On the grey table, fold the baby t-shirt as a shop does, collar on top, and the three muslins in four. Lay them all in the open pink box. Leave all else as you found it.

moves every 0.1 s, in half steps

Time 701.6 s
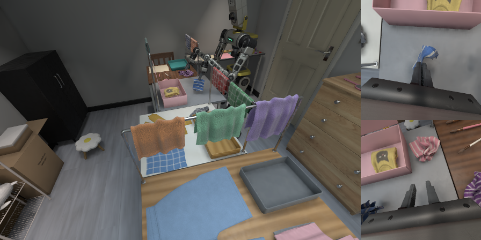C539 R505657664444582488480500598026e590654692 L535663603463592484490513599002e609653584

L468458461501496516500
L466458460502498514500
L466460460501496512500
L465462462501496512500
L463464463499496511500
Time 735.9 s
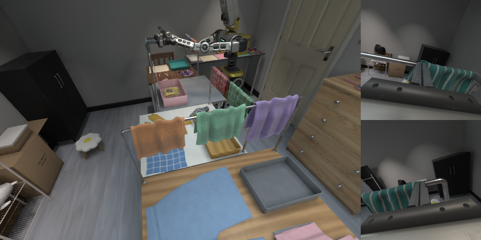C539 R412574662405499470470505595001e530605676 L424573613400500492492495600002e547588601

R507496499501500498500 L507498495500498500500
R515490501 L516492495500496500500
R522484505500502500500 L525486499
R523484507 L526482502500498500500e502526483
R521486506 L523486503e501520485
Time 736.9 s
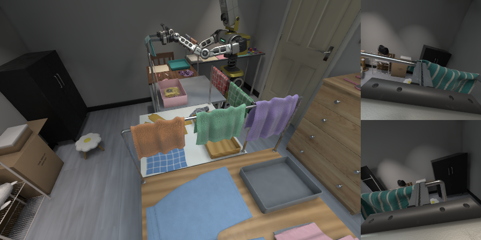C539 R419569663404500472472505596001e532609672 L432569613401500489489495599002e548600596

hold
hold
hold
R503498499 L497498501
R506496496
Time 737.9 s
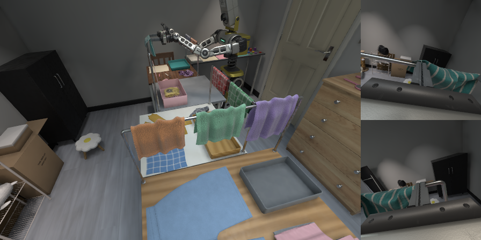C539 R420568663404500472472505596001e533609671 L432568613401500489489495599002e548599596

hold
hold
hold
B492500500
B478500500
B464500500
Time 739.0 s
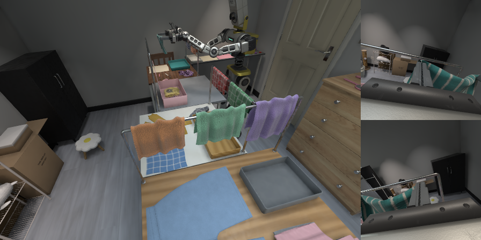C539 R440568667404500472472505596001e552609676 L451568617401500489489495599002e567599600

hold
hold
hold
hold
hold
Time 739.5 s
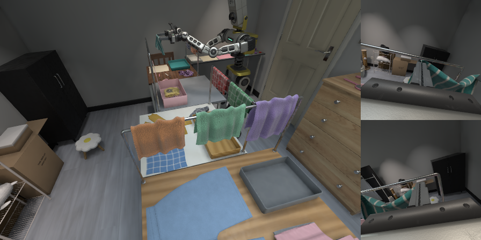C539 R439568667404500472472505596001e551609675 L450568617401500489489495599002e566599600

hold
hold
hold
hold
hold
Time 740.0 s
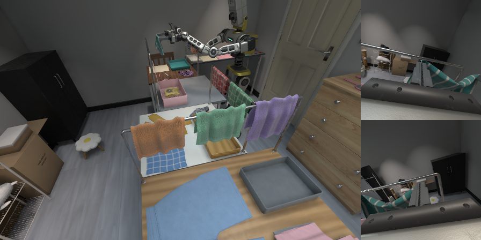C539 R439568667404500472472505596001e551609675 L451568617401500489489495599002e567599600

hold
hold
hold
hold
hold
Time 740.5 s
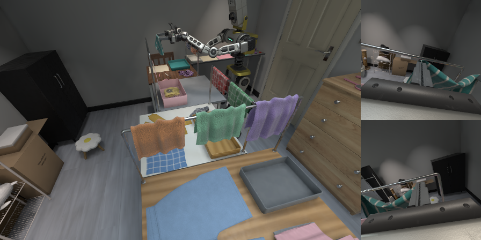C539 R439568667404500472472505596001e551609675 L451568617401500489489495599002e567599600

hold
hold
hold
hold
hold
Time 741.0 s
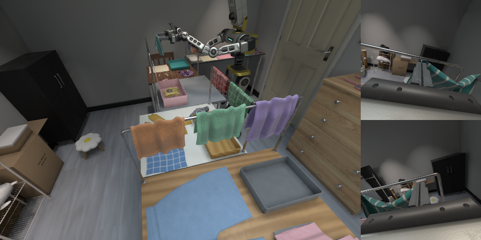C539 R439568667404500472472505596001e551609675 L451568617401500489489495599002e567599600

hold
hold
hold
R504504500501502498500 L505504498
R512508499e504514500 L512508495499498497500
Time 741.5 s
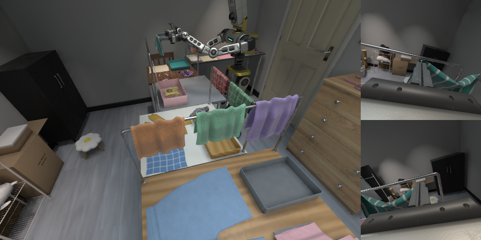C539 R440569667404501473473505596001e551609675 L451569617401500489489495599002e567600600

R523516494504504496500e510528503 L521516490497494492500
R532522494506506492500e514536503 L529522488498492490500
R541530494507508490500e518542505 L536530487496492489500
R545536491507508490500e521546508 L542536483496490487500
R545540491506506488500e521542508 L542540483498492486500
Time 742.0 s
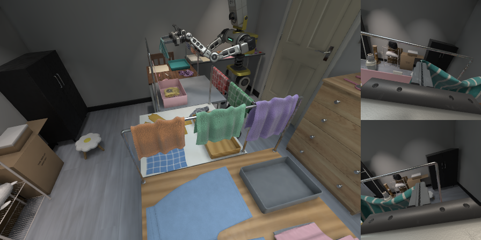C539 R450577665403510479479501598001e556619676 L461577613402510482481499598002e569609598

R544542493506504488500e519538512 L540542487500496487500
R542542492505502487500e519534507 L539544489500498487500
R539544493503500486500e520530501 L539544489503498486500
R538546492503500486500e519532512 L538546488503498486500
R537548494503500486500e519532516 L537548489503500486500
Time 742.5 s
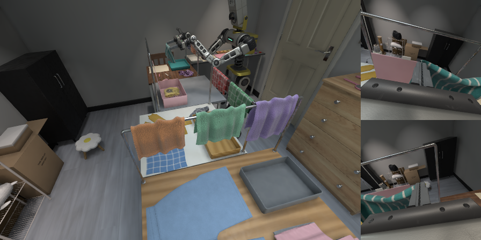C539 R462589663405523481481500598001e561629679 L472589610405523480480500598002e574620595

R537550494503500486500 L536550491503500486500
R537550494503500486500 L536550491503500486500
R535552493503500486500 L535550493503500486500
R532552494503500486500 L533552492503498486500
R531554496504500484500e521522506 L532554494504498484500
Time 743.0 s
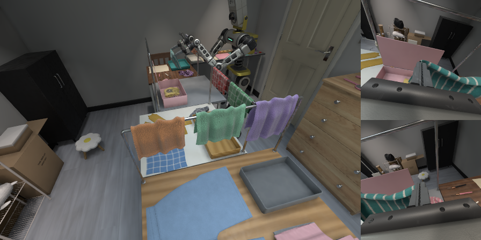C539 R471603661409537482480500598001e568637678 L482603608409537481479500598002e580630593

R529554497504500484500e515524523 L531554496504500484500
R524548497502500487500e513520522 L526548497503500486500
R520542497501500489500 L520540497501500489500
R513530497502500492500 L514528498501500494500
R507516499501500494500 L509518500502500496500
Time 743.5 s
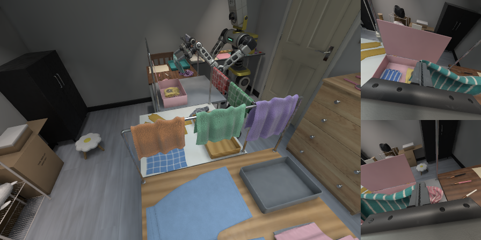C539 R477614660413546483480500598001e572642682 L488614607413546482480500598002e585636593

hold
R500502500 L500502500501500498500
hold
hold
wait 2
R503504499 L504504497
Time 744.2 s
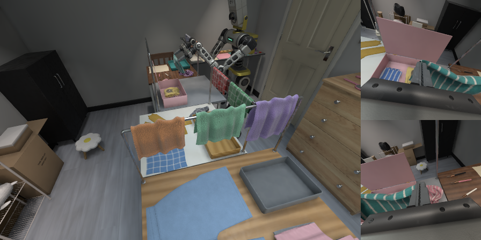C539 R477615660414547483480500598001e572642682 L488615607414547482480500598002e585636593

R508510497501500498500 L509510496499500497500
R515520492501500494500 L515520492501500494500
R522528488502500492500 L520530488502500492500
R525536486503500490500 L525538486501500489500
R529542483502500487500 L528542485502500487500
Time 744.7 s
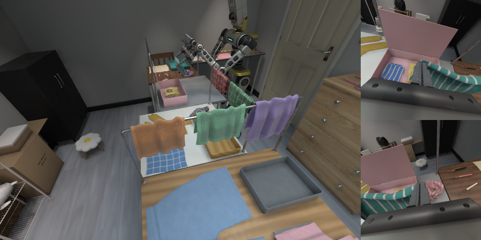C539 R482621658416552483480500598001e576644681 L493621605417552483480500598002e588640591

R528544485501500489500 L528544485504500488500
R527544487503500490500e521516508 L528544485503500490500
R528546485503500490500e514516521 L527544487501500489500
R526546488501500489500e516516517 L526546488501500489500
R524546488501500489500 L524548488503500490500
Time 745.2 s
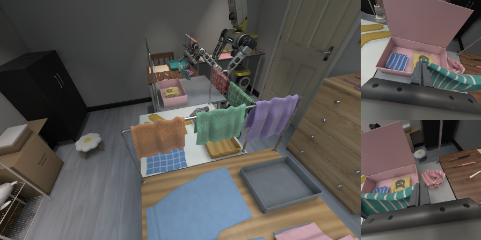C539 R489634654422561484480500598001e582649683 L500634601422561484480500598002e595645589

R524546488503500490500 L524546488502500492500
R523548489503500490500 L524546488502500492500
R523548489502500492500 L523548489500500491500
R523548489502500492500e521512515 L522548491500500491500
R522548491502500492500e515512528 L522548493502500492500
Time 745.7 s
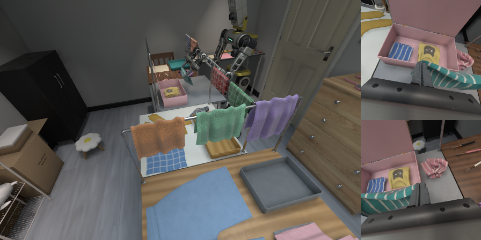C539 R496647651427567486480500598001e589652684 L507647598428567485480500598002e603650587

R519546494501500494500e514510521 L517544493501498494500
R514538494500498496500 L514538494501498494500
R509526496500500496500 L512528495
R505516498 L506516496501500498500
R503508499 L503506499
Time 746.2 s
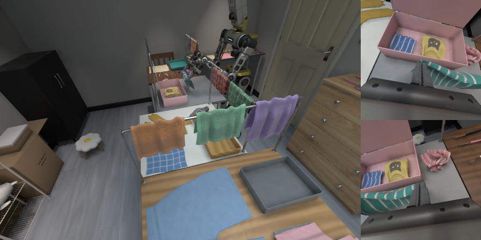C539 R500656650431571486480500598001e592654687 L510656596431571485480500598002e609653586

hold
L500500500
hold
hold
hold
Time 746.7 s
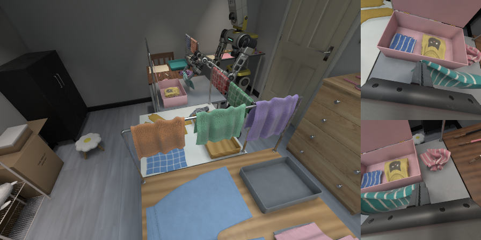C539 R500656650431571486480500598001e592654687 L511656596431571486480500598002e609653586

R497500501500500504500 L498500499500500504500
R496500500498500508500 L496500500498500508500
R494502499496500516500 L492502498496500516500e518506487
R489502499495500522500 L488502496495500522500
R487504498495500524500 L488506496496500525500
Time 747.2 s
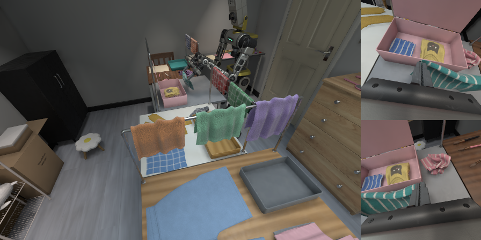C539 R498657650423562485480500598001e596656690 L509657596423562484480500598002e613654584

R489506499495500527500 L490506497495500527500
R491510500495500527500 L493508496494500526500
R494510499495500527500 L496508498494500526500
R497510501495500527500e529508523 L498512499495500527500
R499512502494500526500e529508523 L498514499495500527500
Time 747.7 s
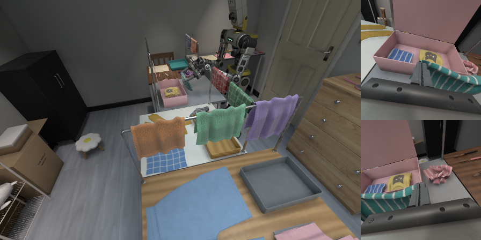C539 R496659649410540482480500598001e604658695 L507659595410540481480500598002e622657584

R499518502494500526500e527506518 L499516497494500526500
R500520500495500524500e523504512 L501518498495500524500
R500516500497500519500e517502506 L502516501497500519500
R502512501499500511500e513502502 L501512503498500513500
R506506501e511502501 L506508501
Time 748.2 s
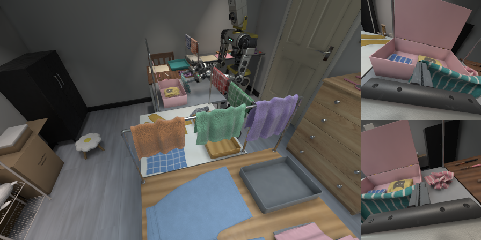C539 R496663650404522481480500598001e610659698 L507663595404521480480500598002e629659589

R514506503499500502500e515502505 L514506503
R527508505500500500500e521502515 L527508505
R537510507e529502517 L537510507501500498500
R540512509501500498500e535500515 L541512507500500496500
R540514509500500496500e532500521 L541514507500500496500
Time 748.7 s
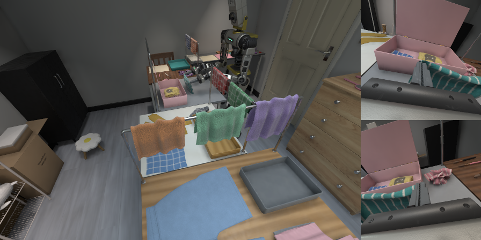C539 R504666651404522480480500598001e616660702 L515666597405522480480500598002e637660589

R540516509501500494500e529498522 L541516507500500496500
R541516507501500494500e526498524 L541516507500500496500
R541516507502502492500e524498523 L540516509502500492500
R541518507503502490500 L538518508503500490500
R538518508502500487500 L538518508502500487500
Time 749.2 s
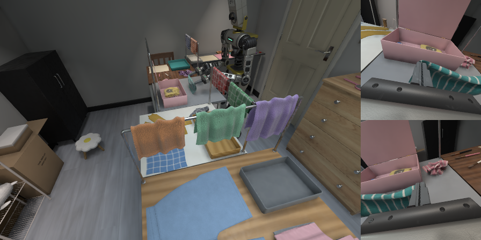C539 R515670653406529481481500598001e624659708 L526670599406529481480500598002e647659590

R535518506503500486500 L537518507503500486500
R527514505504500488500 L527512505502500487500
R516508504502500492500 L517508502502500492500
R508504502 L508506502
hold
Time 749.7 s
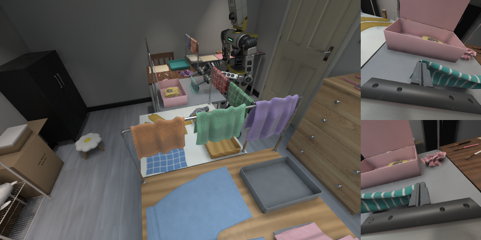C539 R522673655409538482480500598001e627659710 L533673600409537482480500598002e651659588

hold
hold
hold
R496500500500500496500 L496500500502500496500
R492502498502500492500 L492500498502500492500
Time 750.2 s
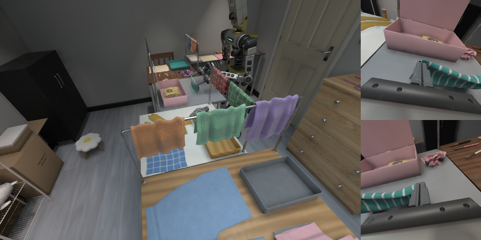C539 R521673655410539482480500598001e626659710 L533674600409538482480500598002e651659588

R487502498504500488500 L488502496502500487500
R486502497504500484500 L486504497502500483500
R484504496503500481500 L482504495503500481500
R484504496503500481500 L482504495505500482500
R484504496503500481500 L484504496505500482500
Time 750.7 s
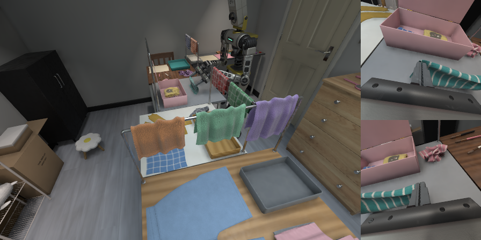C539 R517674654416552483480500598001e617660709 L528674599416552483480500598002e642659586

R484502496504500484500 L485502499503500481500
R487502498503500486500 L487502498503500486500
R492502498501500489500 L492502498503500490500
R496500498 L496500500
hold
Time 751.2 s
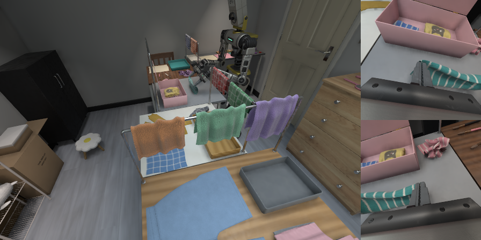C539 R514675653423562484480500598001e611659706 L525675599423562485480500598002e634659586

hold
hold
hold
hold
hold
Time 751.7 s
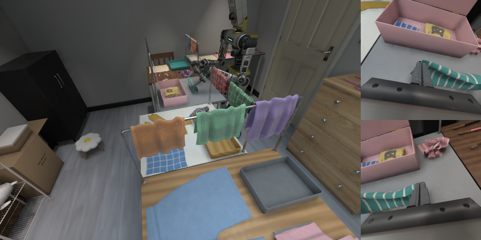C539 R514675653423561484480500598001e611659706 L525675599423562485480500598002e634659586

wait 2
R499504502501500498500 L501504498
R501506503502500496500 L503508499500500496500
R504510502503500495500 L504510500501500494500
R508512502501500494500 L508510502501500494500
R517510502502500492500 L516510504502500492500
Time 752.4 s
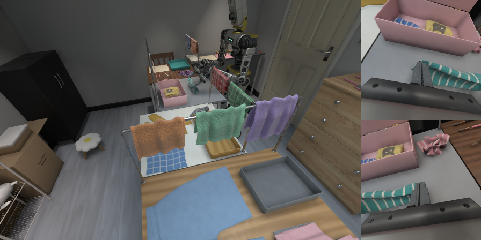C539 R515677654425564485480500598001e611659706 L527677599425564485480500598002e634659586

R525506504502500492500e507500508 L524506505502500492500
R529506504500500491500 L529506506502500492500
R530508506500500491500 L530508506500500491500
R528510507503500490500 L530510506501498489500
R529510506504500488500 L529510506504498488500
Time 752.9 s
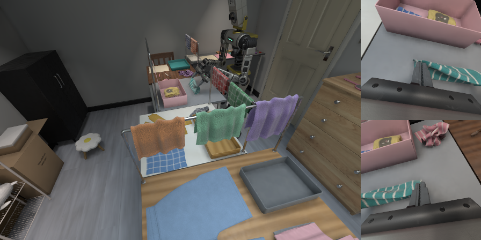C539 R523679655431571486480500598001e614660708 L534679601431571485480500598002e638660587

R527512505502500487500 L527512505504500488500
R527514505502500487500 L527514505502500487500
R524516505505500487500 L524516505503500486500
R524516505503500486500 L522516505503500486500
R522518505503500486500 L522518505503500486500
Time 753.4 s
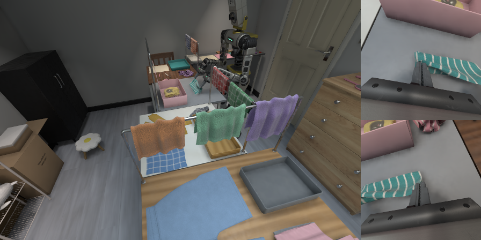C539 R530683656440579488480500598001e616660708 L541683602440579488480500598002e640660588

R522520505503500486500 L522520505503500486500e500500496
R521522504503502486500 L521522504503500486500
R519522503503502486500 L519522503503500486500
R516522504503500486500 L516524504503500486500
R513522502502500487500 L514524503503500486500
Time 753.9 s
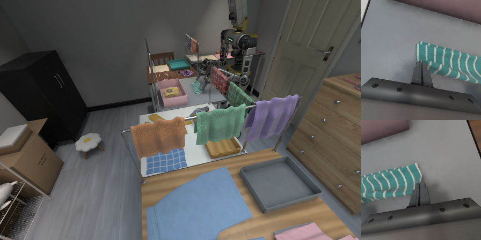C539 R536689658452587490480500598001e617660707 L547689603452587490480500598002e640660588

R511520501502500487500 L511520501502500487500
R508518502503500490500 L508516502502500492500
R504512502501500494500 L504512502501500494500
R502508501 L502508501
R502504501501500498500 L500502500501500498500
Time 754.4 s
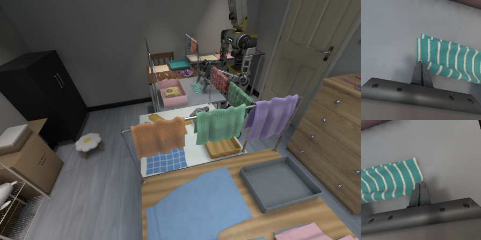C539 R537693658458590491480500598001e616660706 L549693604458591491480500598002e639660588

hold
hold
hold
R500498500500500500526 L500500500500500500524
hold
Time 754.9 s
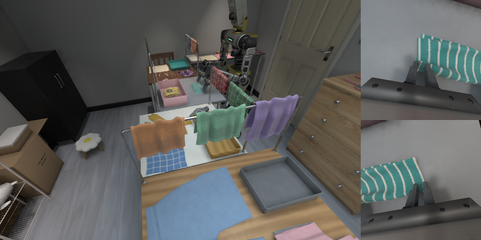C539 R538693658459591492480500598026e616660706 L549693604459591492480500598026e639660588

hold
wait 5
R502498501 L502498501
R506494501 L505492503
R512486504 L510484503499500502500
R515478505501500498500 L514478503
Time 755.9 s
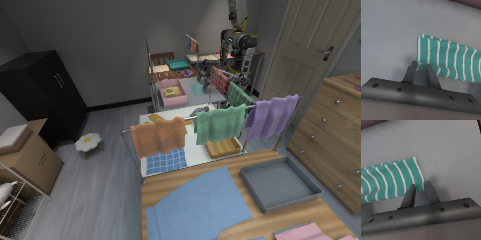C539 R539691658459591492480500598027e617660706 L550691604458591492480500598026e640660588

R510476503500500496500 L516476504500500504500
R502476501501498494500 L514476507499500506500
R494476499500498491500 L511478510498502508500
R487478498500498487500 L507480517497504510500
R479480496501496485500 L504480522498504513500
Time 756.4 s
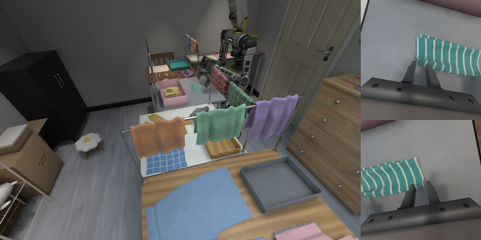C539 R539685659466594492479501598027e612660703 L553685607452587491482500598026e644660589

R473482495500494482500 L501480525496504516500e514498494
R473484495500494482500 L501484525497504514500e509498482
R478488495500496487500 L501490521499504511500e504498479
R484494496502498492500 L498494513498504508500e500498487
L499498506e499500493
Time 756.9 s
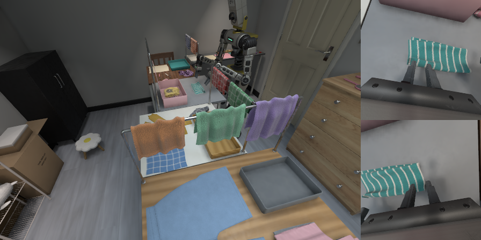C539 R533681658479597491475503597027e599658698 L553681612442581491485500599026e646659586

R500500500500500500500
L500500500
hold
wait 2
L498502499
hold
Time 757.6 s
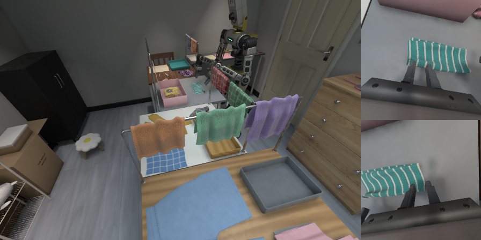C539 R533681657479597491475503597027e599658698 L553681612442581491485501599026e646659585

hold
hold
Le496498487
Le481496463
Le471492447
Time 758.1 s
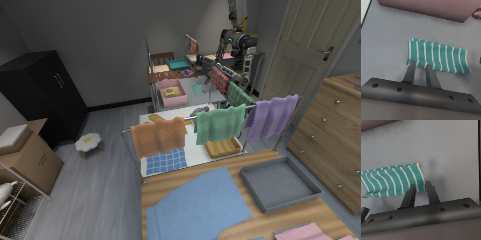C539 R533681658479597491475503597027e599658698 L553681612442581491485501599026e644659582

Le465490444
R496500498 L502500501e472490454
R490500497500498496500 L501502507501500503500e486494479
R480500495500496491500 L498502517499502506500
R466504492500494487500 L496504529498504513500
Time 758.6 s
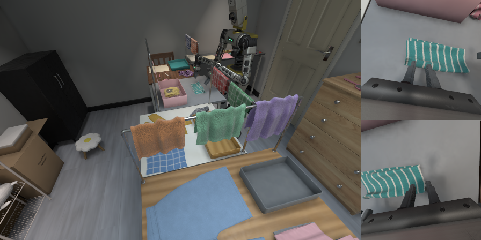C539 R529681657484598491473504596027e596657697 L553682615439579491486501599026e638657573

R459506488500492482500 L494508539497504514500
R465504489499494484500 L492510547495504513500
R475504492500496487500 L491508554495504509500e487508529
R485508495500496491500 L490508555497504505500e470504523
R491508495501498494500 L486506554497504505500e460500518
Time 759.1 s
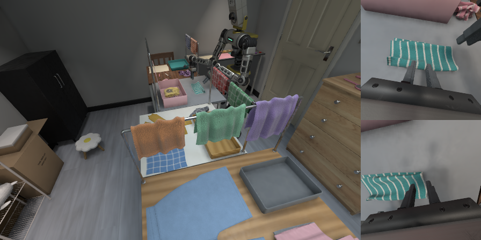C539 R522683654497600491469508595027e584652692 L550684629431572491490503599026e636658580

R493508496500498496500 L487506552e460500522
R495508497500498496500 L487508552497502501500e465500529
R496510498 L486508554497504501500e466500532
R497508496499500497500 L486508554e468498533
R500508496 L487508552499502502500e461494532
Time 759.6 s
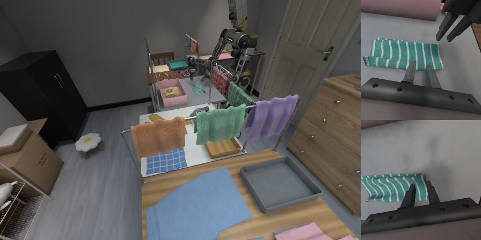C539 R521686653501600491469509595027e582650691 L546686643430571491492505600026e625658588

R499508497499498497500 L485510551497502501500e454490528
R503510499 L482510549498502499500e452488529
R503508499499498497500 L480510548e457488532
R503508499 L481510542498502499500e469490534
R501506498 L483508534e481492529
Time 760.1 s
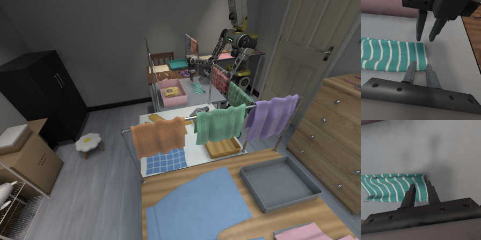C539 R521688653503599490467510594027e582650691 L541689656430570490493507599026e614655597

R503504499500498500500 L488504523e483492516
L495504513e486492506
hold
L499500502
R500502500
hold
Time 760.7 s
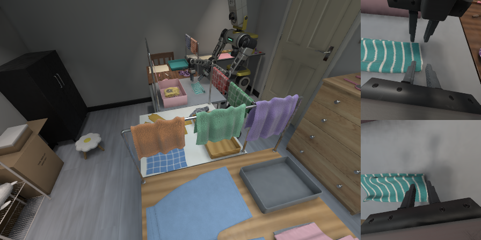C539 R522688653503599490467510594027e582650691 L540690659430571490493507600026e611654600

hold
R500504500 L498504499
R500510500 L496508498
R500516500 L495512497
R500518500 L495514497
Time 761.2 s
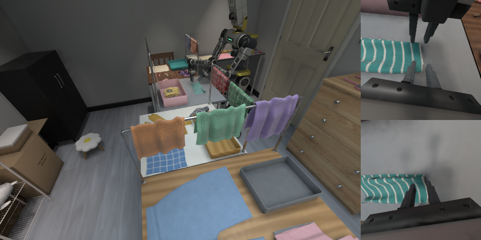C539 R522691653503599490467510594027e582650691 L539691658430571490493507600026e611654600

R499520502 L494514499
R501522503 L496514500
R500520500 L497514501
R500520500 L498516499
R500520500 L500516500e494498495
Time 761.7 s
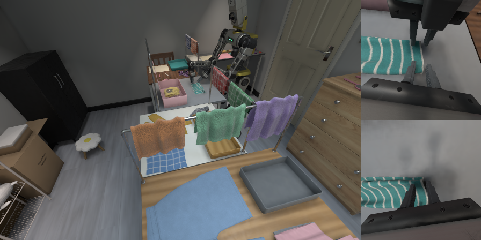C539 R522696653503599490467510594027e583651691 L538695658430571490493507600026e611654600

R500518500 L500516500e490496493
R500514500 L498512499
R500510500 L498506499
hold
hold
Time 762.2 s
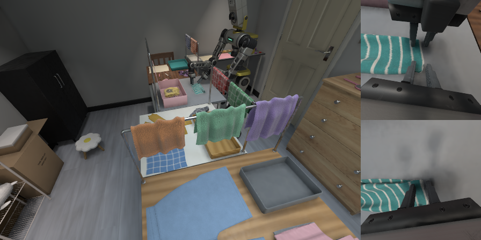C539 R522699653503599490467510594027e584651691 L538698658430570490493507600026e610653600

hold
R501502498498500499497 L501502498500500500497
R502502496 L500502496
R503504495500500500497 L500502496500500500497
R504504493 L500502496
